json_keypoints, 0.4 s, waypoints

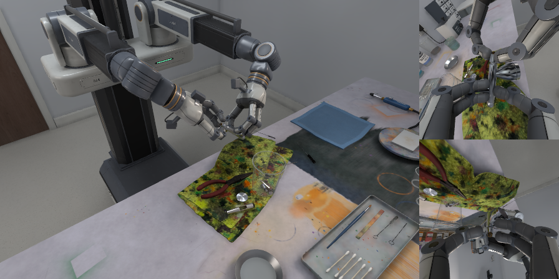R 700 3 129, 27 69 -67, -88 46 12, 17, tips 0 -18 129, 12 16 130, -12 16 130. L 718 34 101, 32 -73 -60, -91 -6 -42, 5, tips 0 15 130, 12 -7 131, -12 -7 131. Camera 1149 -351 543, -65 44 -62, 59 81 -3
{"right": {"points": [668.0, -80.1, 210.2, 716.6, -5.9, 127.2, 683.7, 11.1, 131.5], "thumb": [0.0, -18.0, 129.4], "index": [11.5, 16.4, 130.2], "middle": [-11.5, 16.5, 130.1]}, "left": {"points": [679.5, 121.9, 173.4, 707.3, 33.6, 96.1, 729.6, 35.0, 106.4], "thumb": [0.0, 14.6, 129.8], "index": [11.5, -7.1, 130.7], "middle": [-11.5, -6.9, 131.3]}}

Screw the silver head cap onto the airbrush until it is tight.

{"right": {"points": [669.1, -80.2, 210.6, 713.6, -3.9, 128.2, 688.9, 9.0, 131.4], "thumb": [0.0, -13.0, 129.4], "index": [11.5, 11.4, 130.2], "middle": [-11.5, 12.5, 130.1]}, "left": {"points": [679.3, 122.1, 173.7, 709.2, 33.9, 97.4, 727.3, 35.0, 105.8], "thumb": [0.0, -3.4, 118.8], "index": [11.5, 10.0, 116.7], "middle": [-11.5, 9.5, 119.9]}}
